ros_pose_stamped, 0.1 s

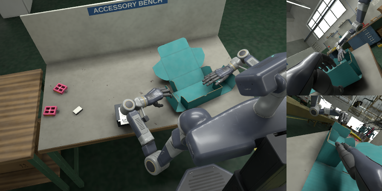R 512 -140 12, -22 34 -91, -9 92 37, 28, tips 51 105 75, 26 143 97, 4 153 102, -17 145 97, -40 122 87. L 414 222 126, 19 -60 -78, -23 74 -63, 56, tips 15 -11 125, 21 -82 126, 4 -83 126, -13 -82 121, -27 -84 109. Base. Camera -312 444 1172, 60 -8 -79, -22 -97 -6
right_pose: {position: {x: 0.5120, y: -0.1397, z: 0.0124}, orientation: {x: 0.064, y: -0.976, z: -0.183, w: 0.098}}
right_gripper: {position: 0.0278}
right_thumb: {thumb_x: 0.0512, thumb_y: 0.1052, thumb_z: 0.0747}
right_index: {index_x: 0.0263, index_y: 0.1429, index_z: 0.0972}
right_middle: {middle_x: 0.0044, middle_y: 0.1531, middle_z: 0.1019}
right_ring: {ring_x: -0.0172, ring_y: 0.1452, ring_z: 0.0972}
right_little: {little_x: -0.0399, little_y: 0.1218, little_z: 0.0868}
left_pose: {position: {x: 0.4144, y: 0.2224, z: 0.1257}, orientation: {x: -0.143, y: 0.932, z: -0.329, w: 0.050}}
left_gripper: {position: 0.0561}
left_thumb: {thumb_x: 0.0151, thumb_y: -0.0112, thumb_z: 0.1246}
left_index: {index_x: 0.0209, index_y: -0.0816, index_z: 0.1257}
left_middle: {middle_x: 0.0042, middle_y: -0.0830, middle_z: 0.1256}
left_ring: {ring_x: -0.0128, ring_y: -0.0820, ring_z: 0.1213}
left_little: {little_x: -0.0275, little_y: -0.0839, little_z: 0.1094}
base: {forward: 0.0000, left: 0.0000, turn_left: 0.000}

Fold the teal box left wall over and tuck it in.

right_pose: {position: {x: 0.5096, y: -0.1418, z: 0.0013}, orientation: {x: 0.068, y: -0.978, z: -0.174, w: 0.091}}
right_gripper: {position: 0.0321}
right_thumb: {thumb_x: 0.0499, thumb_y: 0.1010, thumb_z: 0.0804}
right_ring: {ring_x: -0.0172, ring_y: 0.1453, ring_z: 0.0971}
right_little: {little_x: -0.0401, little_y: 0.1236, little_z: 0.0841}
left_pose: {position: {x: 0.4144, y: 0.2242, z: 0.1125}, orientation: {x: -0.142, y: 0.926, z: -0.346, w: 0.052}}
left_gripper: {position: 0.0534}
left_thumb: {thumb_x: 0.0151, thumb_y: -0.0122, thumb_z: 0.1246}
left_index: {index_x: 0.0209, index_y: -0.0799, index_z: 0.1257}
left_middle: {middle_x: 0.0042, middle_y: -0.0830, middle_z: 0.1246}
left_ring: {ring_x: -0.0128, ring_y: -0.0801, ring_z: 0.1213}
left_little: {little_x: -0.0273, little_y: -0.0822, little_z: 0.1095}
base: {forward: -0.0001, left: -0.0001, turn_left: 0.000}
